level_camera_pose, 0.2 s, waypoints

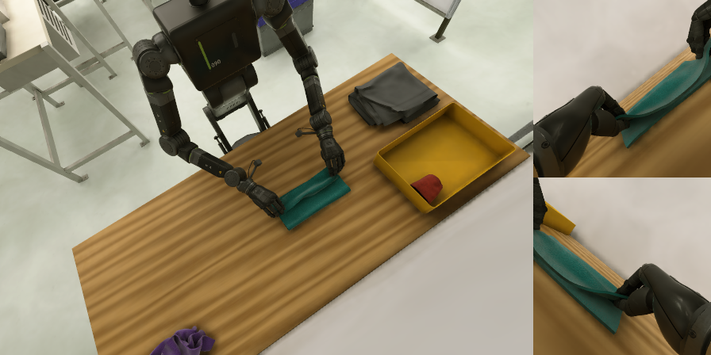R -71 955 286, 52 75 -41, 59 -67 -46, 0, tips 15 37 125, 23 48 125, 4 50 126, -13 47 122, -27 49 110. L 134 954 431, 14 74 -65, -15 67 73, 0, tips 15 -40 125, 17 -53 126, 4 -50 126, -13 -47 122, -28 -49 109. Base. Camera 1786, -12 91 40, 99 14 0
R482739322552575459559433454000t500500500i500500500m500500500r500500500l500500500 L534738358514574435485567573000t500500500i500500500m500500500r500500500l500500500 B500500500

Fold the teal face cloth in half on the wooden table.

R480739325551576459560435454000t503529487i496486494m500492495l500501499 L532738360t504471487i502516493m501509495 B500501500
